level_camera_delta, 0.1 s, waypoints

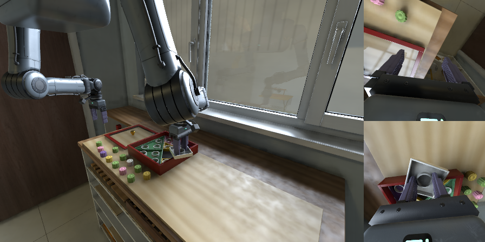R -3 369 636, 0 100 0, -65 0 -76, 39. L -495 336 932, 0 100 0, -84 0 55, 94. Base. Camera 1206, 0 35 94, 100 -1 0

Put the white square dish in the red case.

R457505562500530500490 L500500500 B500500500
